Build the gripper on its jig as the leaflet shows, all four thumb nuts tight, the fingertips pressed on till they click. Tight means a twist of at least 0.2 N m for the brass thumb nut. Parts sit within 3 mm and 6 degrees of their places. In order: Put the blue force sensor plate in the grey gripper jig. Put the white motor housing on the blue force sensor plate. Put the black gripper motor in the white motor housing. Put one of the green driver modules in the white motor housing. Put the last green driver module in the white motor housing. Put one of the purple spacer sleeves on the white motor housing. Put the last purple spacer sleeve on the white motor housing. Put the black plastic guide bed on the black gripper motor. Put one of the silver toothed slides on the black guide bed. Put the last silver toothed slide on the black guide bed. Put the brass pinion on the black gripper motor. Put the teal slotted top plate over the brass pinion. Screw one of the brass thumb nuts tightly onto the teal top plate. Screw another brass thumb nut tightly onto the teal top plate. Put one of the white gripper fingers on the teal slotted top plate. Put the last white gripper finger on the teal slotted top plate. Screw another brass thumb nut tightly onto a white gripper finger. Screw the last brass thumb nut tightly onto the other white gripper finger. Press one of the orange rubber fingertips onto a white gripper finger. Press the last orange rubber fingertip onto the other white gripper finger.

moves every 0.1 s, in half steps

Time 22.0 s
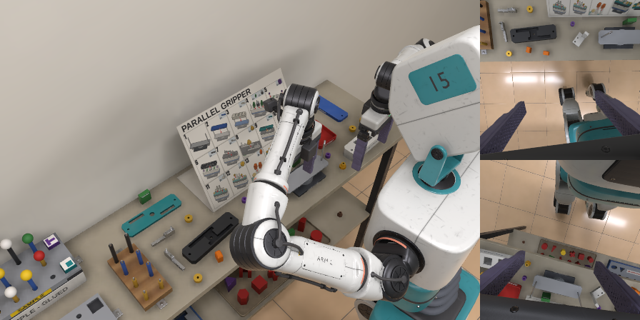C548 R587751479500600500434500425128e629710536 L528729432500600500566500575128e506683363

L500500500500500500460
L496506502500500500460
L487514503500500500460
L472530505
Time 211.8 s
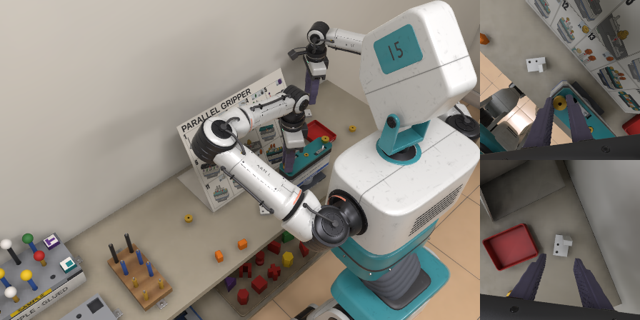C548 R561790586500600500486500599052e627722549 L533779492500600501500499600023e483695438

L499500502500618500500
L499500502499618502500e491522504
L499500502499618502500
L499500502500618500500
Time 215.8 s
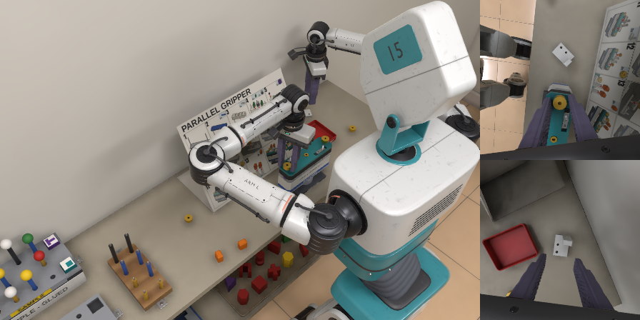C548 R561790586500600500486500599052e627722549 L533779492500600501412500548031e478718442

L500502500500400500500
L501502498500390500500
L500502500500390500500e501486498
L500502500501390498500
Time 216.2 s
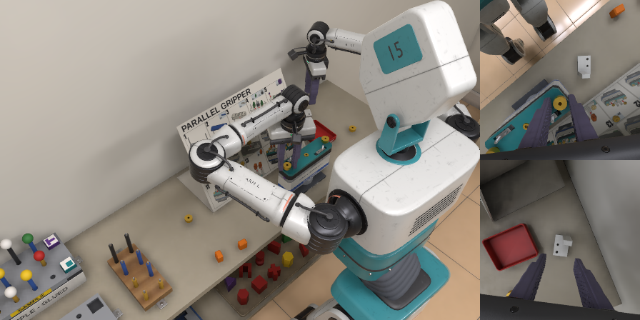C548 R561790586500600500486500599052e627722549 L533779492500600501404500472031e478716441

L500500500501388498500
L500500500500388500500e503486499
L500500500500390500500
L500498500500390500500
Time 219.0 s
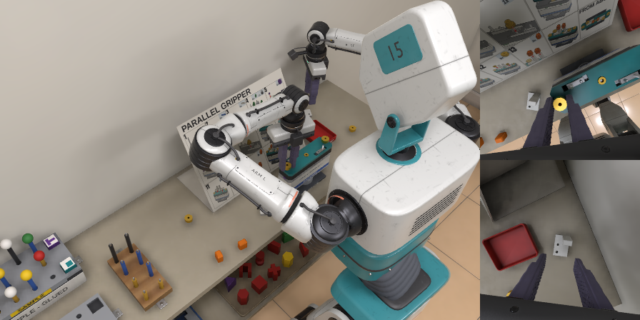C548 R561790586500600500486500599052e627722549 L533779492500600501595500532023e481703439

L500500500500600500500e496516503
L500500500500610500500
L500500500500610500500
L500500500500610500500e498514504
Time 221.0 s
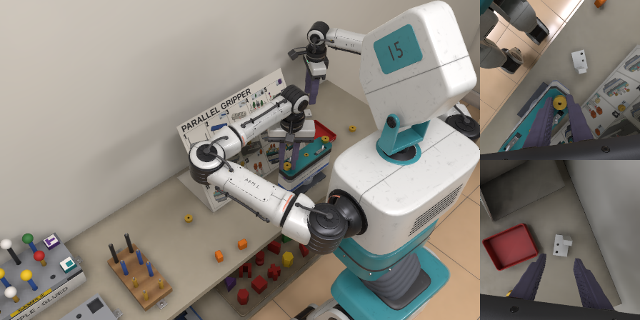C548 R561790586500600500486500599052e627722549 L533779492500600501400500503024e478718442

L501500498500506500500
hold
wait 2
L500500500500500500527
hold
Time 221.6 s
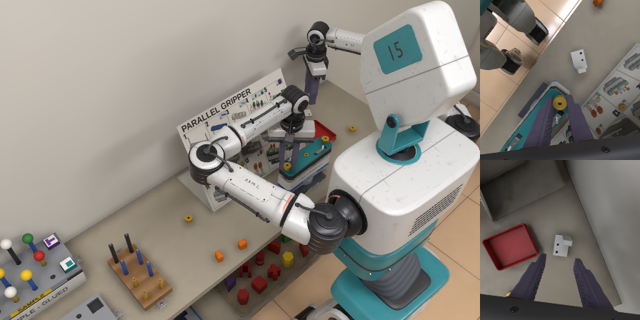C548 R561790586500600500486500599052e627722549 L533779492500600501400500503024e478718442

hold
hold
R497500501 L500498500
R490506502 L500486500e501486498
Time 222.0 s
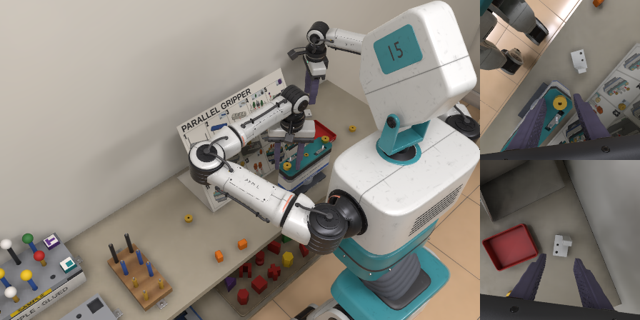C548 R561790586500600500486500599052e627722549 L533779492500600501400500504051e478718442

R482514500500498500500 L498474499500498500500
R485532499 L496462495500482500500
R494550499 L491456491500462500500
R498558499 L488464485500438500500
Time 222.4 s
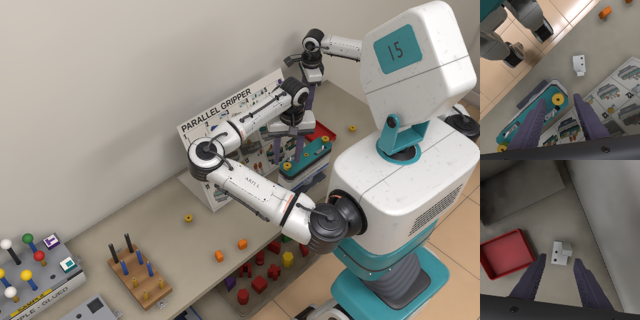C548 R558799585500600500485501599052e624725549 L532770491500600501401500483051e478713440

R499558502 L482480479498416499500e490476472
R500550500 L475492478498406499500e486480466
R500540500 L475500478500404500500e486488466
R500528500 L478506477500404500500e487492468
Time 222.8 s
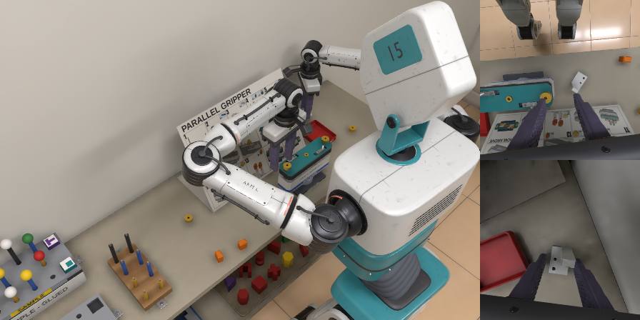C548 R558809586500600500485500599052e623731549 L527769486500600501436501423051e475709433

R500518500 L478508477498404499500e487494468
L477508479500402500500e488492467
R500502500 L477508479500402500500e490492468
L477508479500404500500e492492469
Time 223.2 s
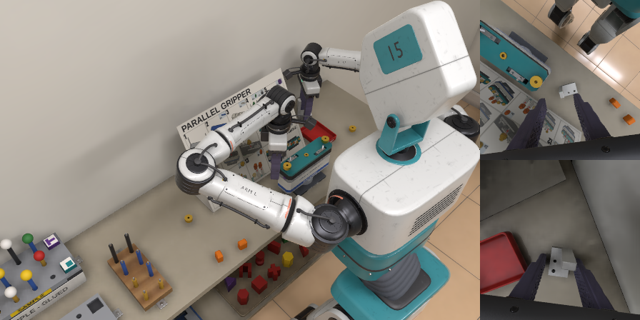C548 R558810586500600500485500599052e623732548 L522771481500600501504501400051e473707426

L477510479498404499500e491492466
L475510478498404499500
L477508479500404500500
L478508477500402500500
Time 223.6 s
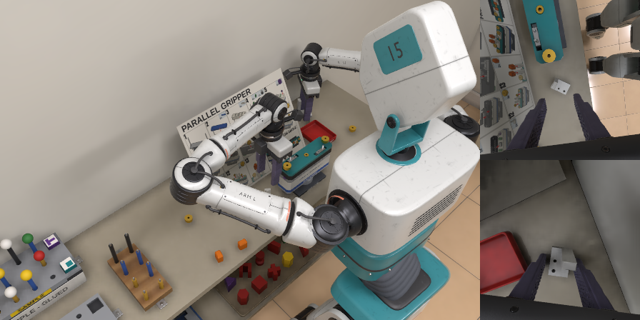C548 R558810586500600500485500599052e623732548 L517773477500600501569501428051e471706418

L478508477500404500500e496494469
L477510479498408499500e496494469
L481510481498412499500e495498470
L483510484500422500500e497500476
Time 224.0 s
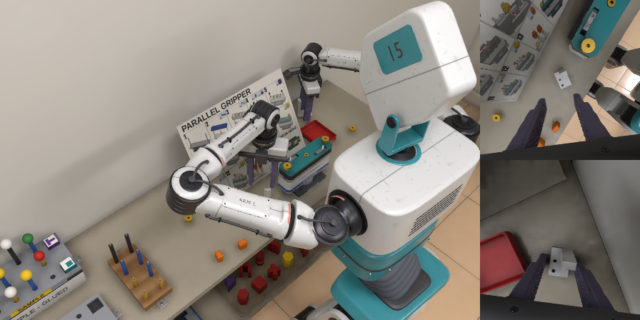C548 R558810586500600500485500599052e623732548 L513775472500600501599500488051e469706411

L486512488500438500500e497502480
L489516490500456500500
L495520493500472500500
L497520496500488500500
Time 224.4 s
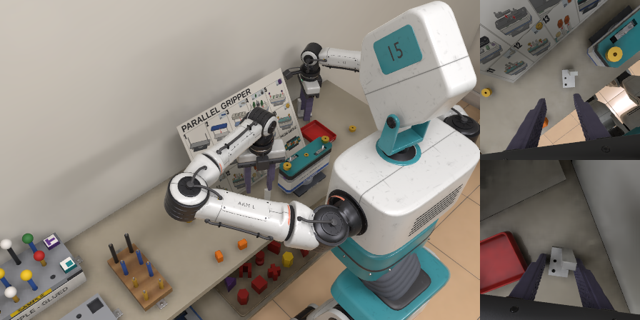C548 R558810586500600500485500599052e623732548 L511779470500600501598500518051e469707408

L498516499
L500510500
L500504500500500500500
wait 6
R500500500500500500460 L500502500
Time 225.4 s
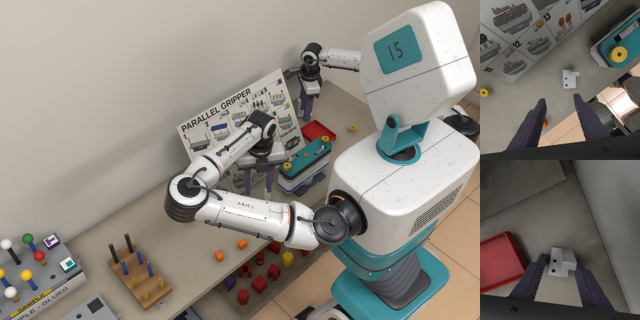C548 R558810586500600500485500599052e623732548 L511781470500600501598500518051e468708408

R500500500500500500460
R500500500500500500460
R500500500500500500463
hold
hold
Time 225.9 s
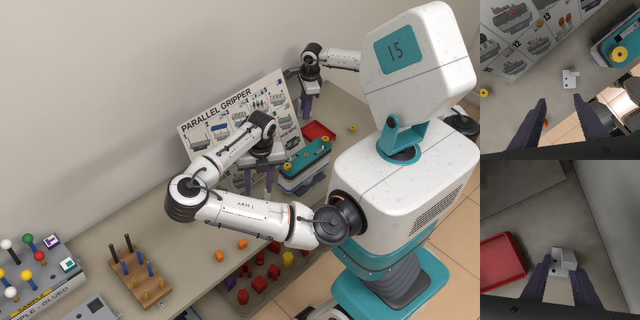C548 R558810586500600500485500599035e623732548 L511781470500600501598500518051e468708408

R500494500
R500482500
R506464492500496500500
R519448481500492500500e538466509
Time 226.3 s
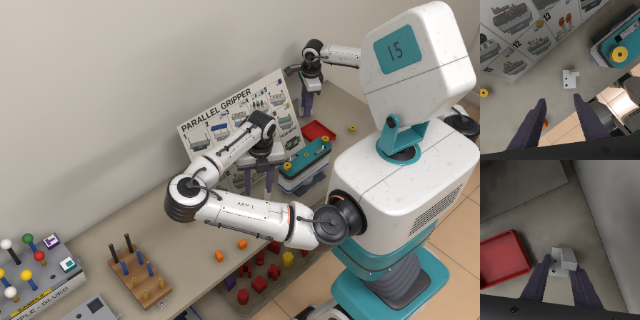C548 R559805584500600500483500599035e624730549 L511781470500600501598500518051e468708408

R530434459499486502500e556456509
R534426432497478501500e564456507 L502500501
R528428408498474499500e560466502
R515430397498474499500e541468499
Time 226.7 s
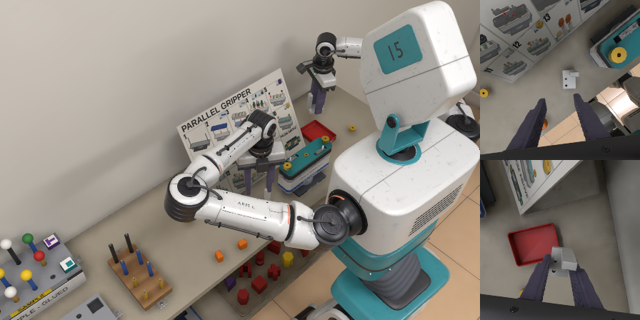C548 R565789569499600501467499595035e638721550 L511781470500600501598500518051e469708408

R508436389496474498500e524470497
R503438386496474498500
R500440387498474499500
R500444389498474499500
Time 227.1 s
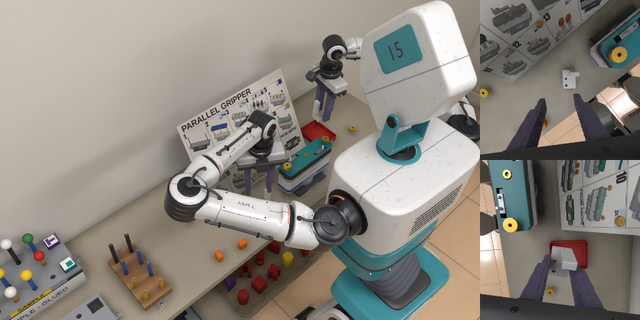C548 R566776545499600500450499586035e642714549 L511781470500600501598500518051e468708408

R498450395498476499500
R499458407498480499500
R500466419498482499500
R498472431498484499500
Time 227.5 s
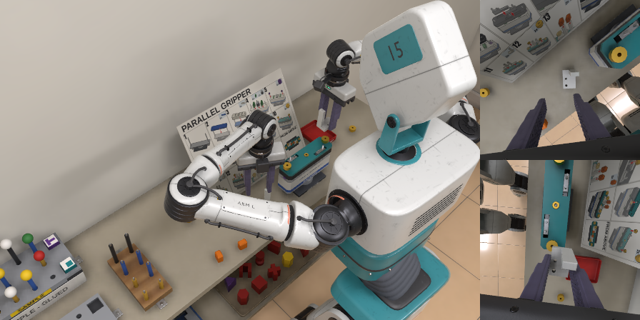C548 R566768525499600500437499578034e639709548 L511781470500600501598500518051e468708408

R498482447498488499500
R500496462498492499500
R499506477e492494498
R498512490498498499500
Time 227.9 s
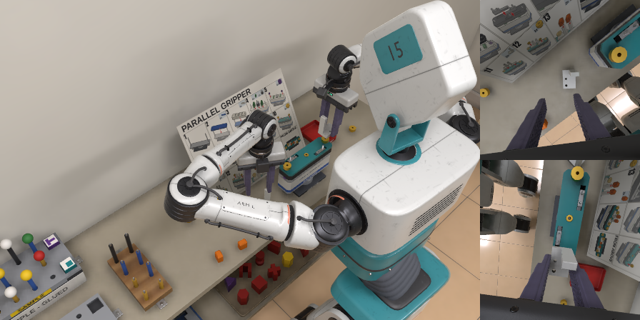C548 R566767518500600500433500575034e635707548 L511781470500600501598500518051e468708408

R499510497
R500506500
hold
hold
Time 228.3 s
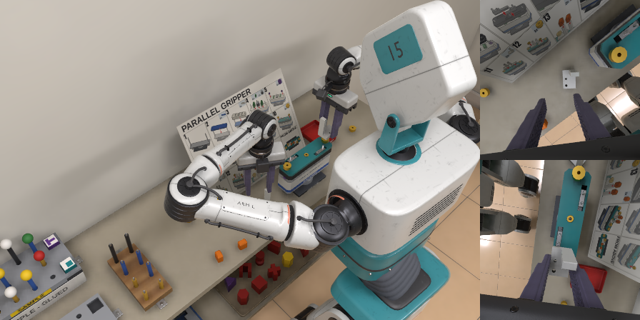C548 R566768518500600499433501574034e635707548 L511781470500600501598500518051e468708408

R490506493
R479514484
R468520474
R464524470
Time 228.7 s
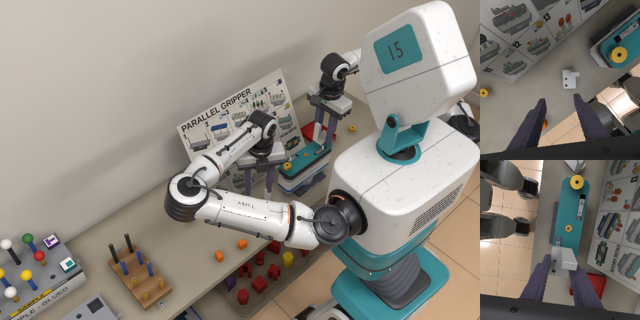C548 R561771514500600499433501575034e630708547 L511781470500600501598500518051e468708408

R474526477
R486524488
R495520497
R498516499
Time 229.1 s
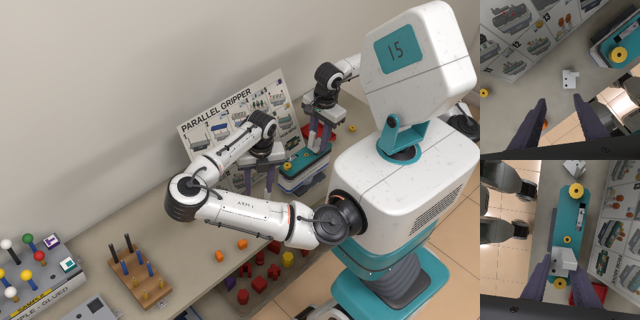C548 R558776512500600499433501574034e625710547 L511781470500600501598500518051e468708408

R500508500
hold
hold
R500508500
R500514500
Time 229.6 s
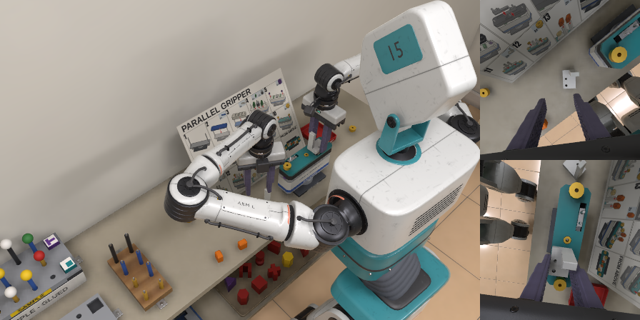C548 R558778512500600499433500574035e625711547 L511781470500600501598500518051e468708408

R500516500
R500514500
hold
R500502500
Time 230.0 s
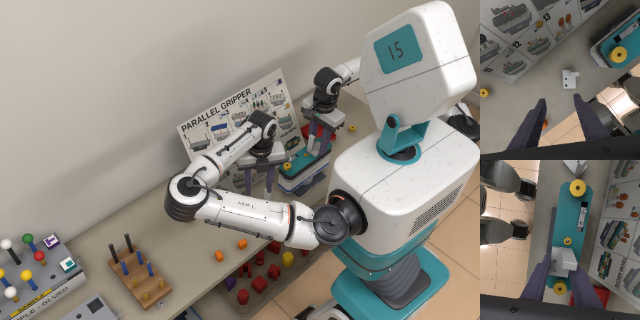C548 R558780512500600499433501574035e624712547 L511781470500600501598500518051e468708408

hold
hold
R500502500500500500512
hold
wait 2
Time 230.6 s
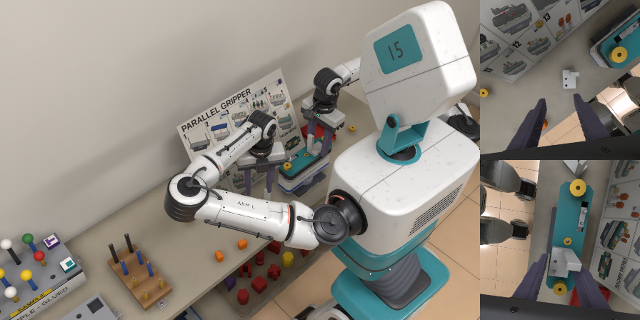C548 R558781512500600499433501574047e624712547 L511781470500600501598500518051e468708408

R500494500 L503500504
R500480500 L510504507500502500500
R500460500 L520512517500506500500
R500440500 L528520524500514500500
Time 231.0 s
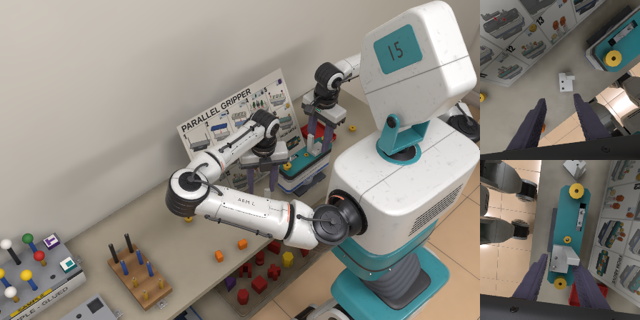C548 R558774512500600499433500574047e625710547 L514783473500600501599500515051e469708412

R499432502e505462491 L526528523500514500500
R500436500 L517534516500510500500
R504448502500498500500 L506530505
R507464508500496500500 L502520501
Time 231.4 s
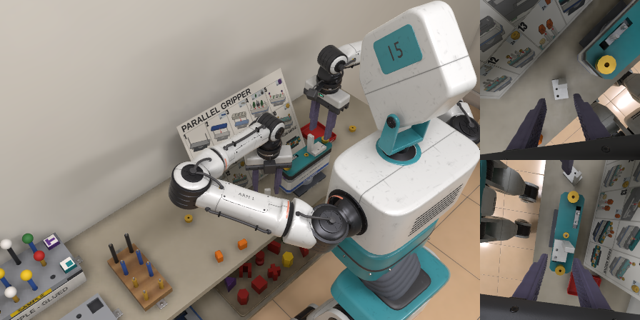C548 R559762512500600499432500574047e626703545 L517789476500600500600500508051e470710418

R517484523500488500500 L502512501
R534504543500476500500
R549526562500462500500
R560546575500448500500
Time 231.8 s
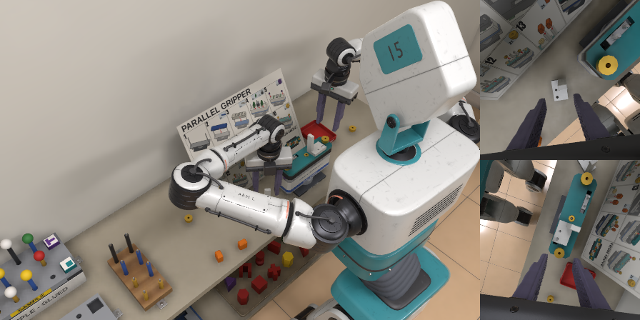C548 R567764523499600499418500557047e635707548 L517790476500600501600500508051e470711419

R567560583500438500500
R571566589502434501500e594550502
R571568589503434499500e589544495
R570568586501432498500e581536488
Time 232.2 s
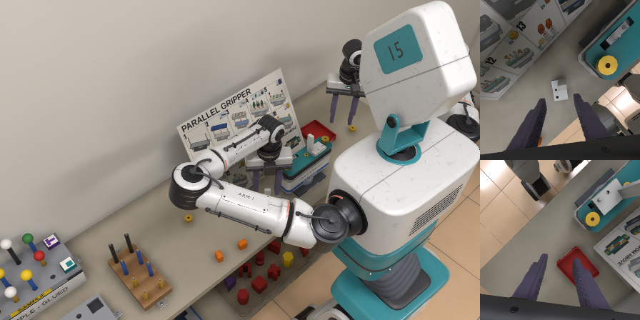C548 R582779542499600499401499511047e655718549 L517790476500600501600500508051e469711418

R565566582500436500500
R561564577503442499500
R553558566503448499500
R543550556502456501500
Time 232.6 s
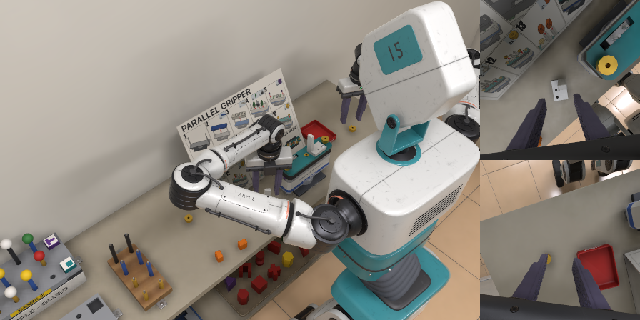C548 R595792557499600499405499470047e668725545 L517790476500600501600500508051e469711418

R533544544502466501500
R523542530501476498500
R514536516501488498500
R506526505
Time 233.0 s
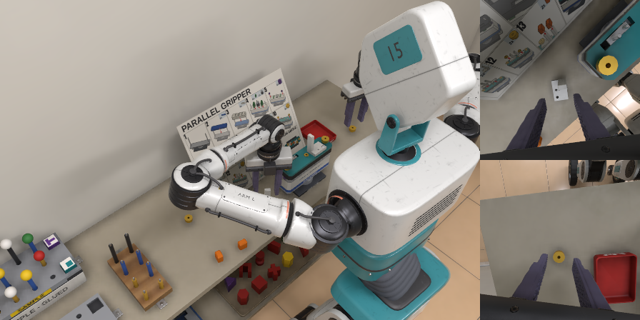C548 R599801563500600499410499456047e672728544 L517790476500600501600500508051e470711418

R500514500
hold
hold
R500500500500498500500
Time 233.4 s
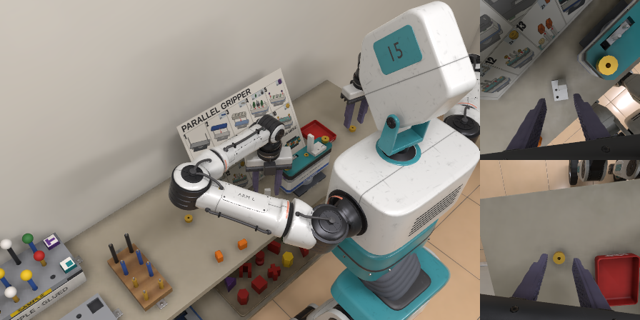C548 R599802563500600499410500456047e672729544 L517790476500600501600500508051e470711419

hold
hold
L498510499
L498524499e502502505
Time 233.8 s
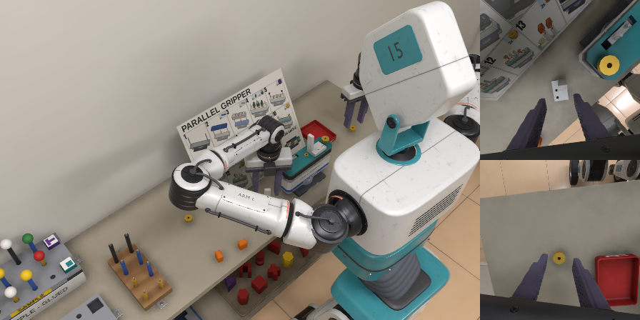C548 R599802563500600499411499455047e672729544 L517792476500600501600500508051e469712419

L500542500
L501552503
L499556502
L500554500
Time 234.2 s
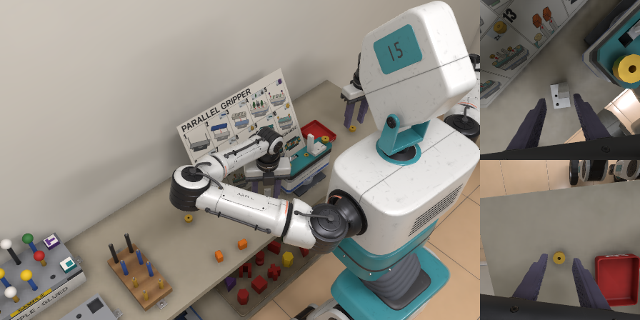C548 R599802563500600499410499455047e672729544 L517803476500600500600500508051e469716421

L502544501
L500534500
L500524500
L500516500
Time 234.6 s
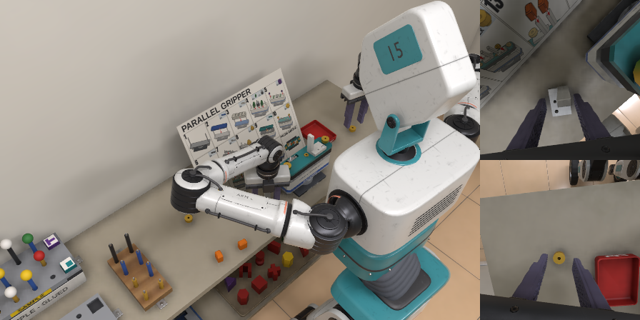C548 R599802563500600499410499455047e672729544 L517810476500600501600500508051e469720422

hold
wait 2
L500500500500500500460
L500500500500500500460
L500500500500500500460
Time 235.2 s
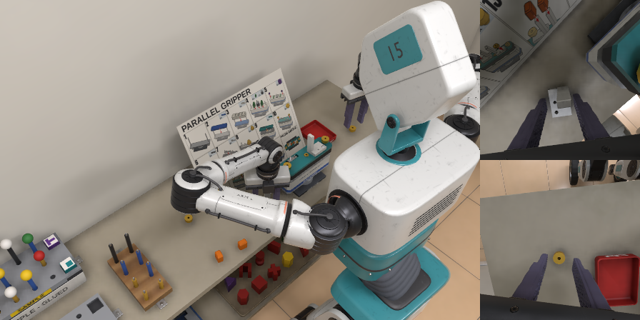C548 R599802563500600499410499455047e672729544 L517810476500600501600500508038e469720422

L500500500500500500462
hold
hold
L500494500
L500482500
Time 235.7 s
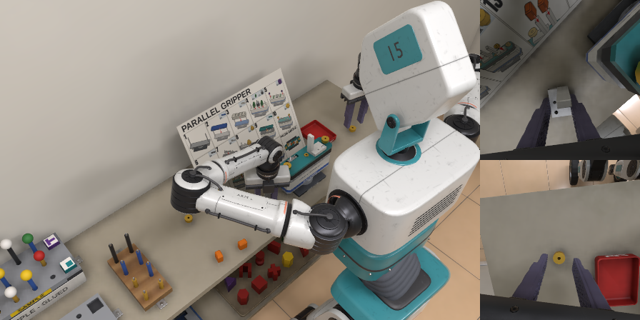C548 R599802563500600499410499455047e672729544 L517809476500600501600500508034e469720422

L500462500500504500500
L504440500500512500500
L512416504500524500500e506454497
L519396508500538500500e511444501
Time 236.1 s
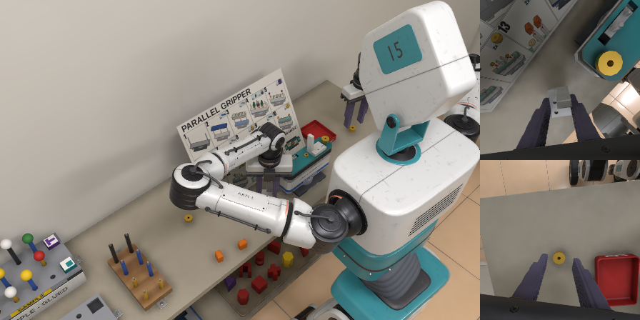C548 R599802563500600499410499455047e672729544 L518794477500600501600500495034e469714421

L525388513498550499500e515448510
L530390520498556499500e522450523
L540404535498556499500
L551424554500554500500
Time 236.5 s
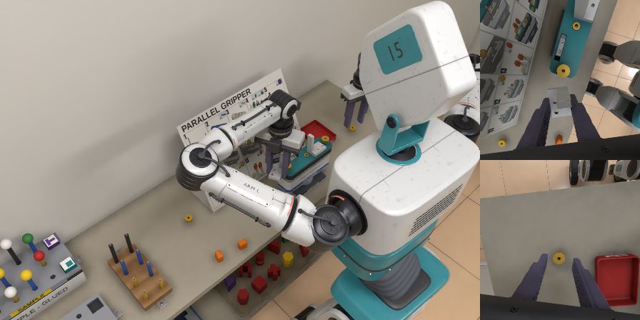C548 R599802563500600499410500455047e672729544 L526772483500600501589500455034e474703425

L556448566500550500500
L554468569500544500500
L551482567503536499500
L544492557503526499500e541494555
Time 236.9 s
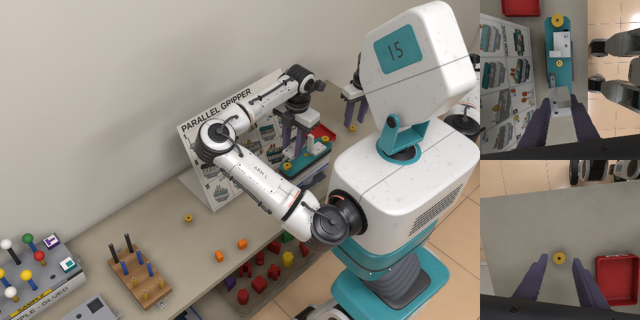C548 R599802563500600499410500455047e672729544 L537765497501600500571500430034e483700442

L535500545503520499500
L525508534503514499500
L517514520503508499500
L507514508
